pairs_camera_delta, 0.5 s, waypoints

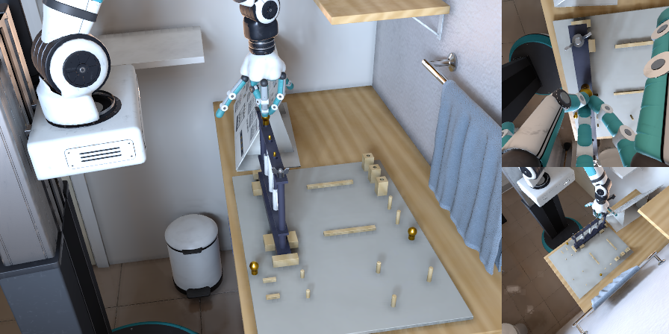R 35 -143 1314, 6 83 55, 60 41 -69, 1, tips 0 -5 145, 110 -35 132, 7 8 148, -7 7 149, -109 -36 132. Camera 1635, -6 -83 -55

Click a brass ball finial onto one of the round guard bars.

position x=-2 y=-3 z=-2 rotation rx=+0.0 ry=-0.6 rz=+0.0 grip=-1 thumb thumb_x=+0 thumb_y=+3 thumb_z=-2 index index_x=+0 index_y=+0 index_z=+0 middle middle_x=-6 middle_y=-6 middle_z=-4 ring ring_x=+7 ring_y=-8 ring_z=-5 little little_x=+2 little_y=+1 little_z=+2
